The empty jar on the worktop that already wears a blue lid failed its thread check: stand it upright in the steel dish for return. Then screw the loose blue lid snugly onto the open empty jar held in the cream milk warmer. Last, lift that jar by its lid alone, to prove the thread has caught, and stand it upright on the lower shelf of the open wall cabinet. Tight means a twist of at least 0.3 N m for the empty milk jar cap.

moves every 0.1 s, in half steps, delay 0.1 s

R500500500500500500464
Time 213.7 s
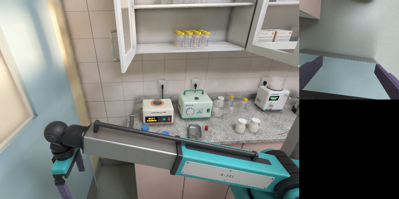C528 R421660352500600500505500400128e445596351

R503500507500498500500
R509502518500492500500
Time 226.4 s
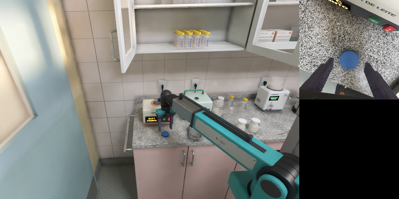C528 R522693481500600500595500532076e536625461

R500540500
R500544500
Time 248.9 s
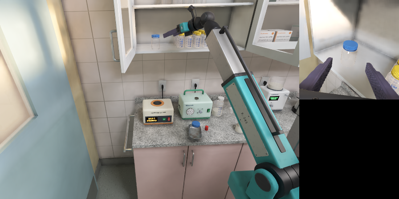C528 R528538530437535569574500567082e578530463

hold
hold
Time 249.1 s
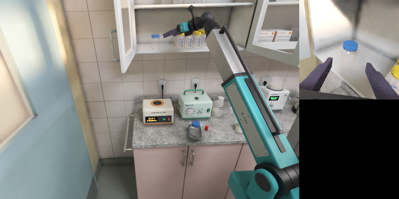C528 R528538530437535569574500567082e578530463

hold
hold
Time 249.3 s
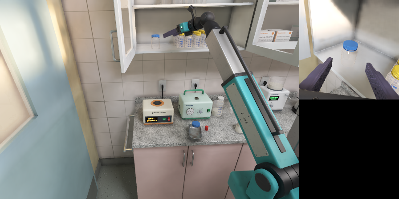C528 R528538530437535569574500567082e578530463

hold
hold
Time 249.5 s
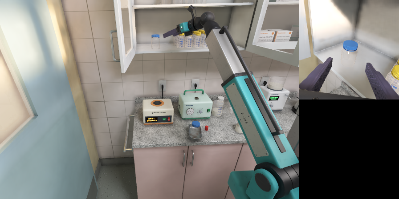C528 R528538530437535569574500567082e578530463

done
